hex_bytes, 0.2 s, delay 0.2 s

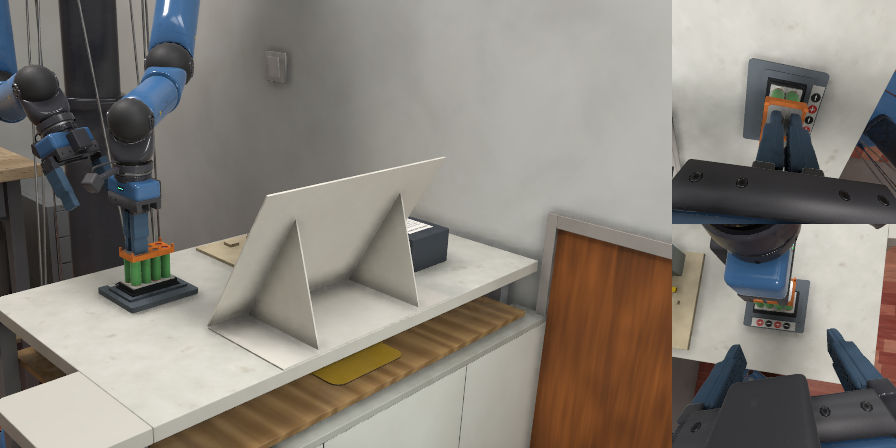R -429 388 1323, 48 84 -25, -46 0 -89, 94. L -339 461 1273, 0 100 0, -71 1 70, 9. Base. Camera 562, 1 31 95, 100 -4 0

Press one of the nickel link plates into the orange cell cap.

80080080080080080000262282D78972A7ED844D44800800800
